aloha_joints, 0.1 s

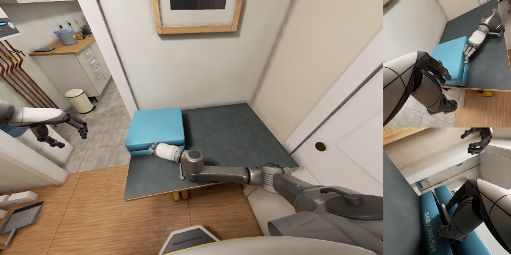R joints 27 30 -68 107 -35 -24 44, 539 85 72, 68 36 -64, 14 80 58, 23, tips 14 23 134, 16 79 135, 7 47 79, -11 44 70. L joints 67 104 -63 133 113 -46 -15, 489 337 285, 0 0 -100, -55 83 0, 48, tips 13 -19 134, 25 -83 135, 7 -83 135, -11 -83 131. Torso joints 783. Base. Head -12 46. Camera 133 -15 633, 68 -14 -72, -20 -98 0
[1.174, 1.808, -1.099, 2.314, 1.972, -0.797, -0.265, 0.46, 0.013, -0.019, 0.134, 0.025, -0.083, 0.135, 0.007, -0.083, 0.135, -0.011, -0.083, 0.131, 0.479, 0.524, -1.182, 1.875, -0.617, -0.420, 0.761, 0.22, 0.014, 0.023, 0.134, 0.016, 0.079, 0.135, 0.007, 0.047, 0.079, -0.011, 0.044, 0.070, 0.783, 0.000, 0.000, 0.000, -0.202, 0.799]

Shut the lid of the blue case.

[1.174, 1.807, -1.099, 2.312, 1.973, -0.798, -0.267, 0.46, 0.013, -0.019, 0.134, 0.025, -0.083, 0.135, 0.006, -0.083, 0.135, -0.011, -0.083, 0.131, 0.474, 0.519, -1.181, 1.863, -0.621, -0.414, 0.760, 0.21, 0.014, 0.023, 0.134, 0.017, 0.077, 0.136, 0.007, 0.047, 0.079, -0.011, 0.044, 0.070, 0.783, 0.000, 0.000, 0.000, -0.203, 0.799]
